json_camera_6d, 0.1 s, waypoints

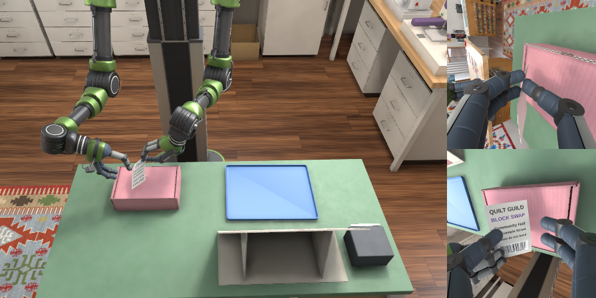R -355 74 1203, 49 58 65, -87 35 35, 48, tips 0 -33 145, 12 32 147, -12 32 147. L -281 31 1269, -84 38 38, 54 57 63, 0, tips 0 7 144, 12 -4 146, -12 -6 146. Base. Camera 1971, 1 -68 -74
{"right": {"position": [-0.355, 0.074, 1.203], "rotation": [0.021, 0.739, -0.674, -0.870, 0.345, 0.352], "gripper": 0.048, "thumb": [0.000, -0.033, 0.145], "index": [0.012, 0.032, 0.147], "middle": [-0.012, 0.032, 0.147]}, "left": {"position": [-0.281, 0.031, 1.269], "rotation": [-0.021, -0.733, 0.679, 0.536, 0.566, 0.627], "gripper": 0.000, "thumb": [0.000, 0.007, 0.144], "index": [0.012, -0.004, 0.146], "middle": [-0.012, -0.006, 0.146]}, "base": [0.000, 0.000, 0.000]}

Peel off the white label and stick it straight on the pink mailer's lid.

{"right": {"position": [-0.354, 0.074, 1.202], "rotation": [0.021, 0.739, -0.674, -0.871, 0.344, 0.351], "gripper": 0.047, "thumb": [0.000, -0.033, 0.145], "index": [0.012, 0.031, 0.146], "middle": [-0.012, 0.033, 0.146]}, "left": {"position": [-0.280, 0.031, 1.268], "rotation": [-0.021, -0.733, 0.680, 0.534, 0.566, 0.627], "gripper": 0.000, "thumb": [0.000, -0.003, 0.139], "index": [0.012, 0.012, 0.137], "middle": [-0.012, 0.004, 0.141]}, "base": [0.001, -0.008, 0.002]}
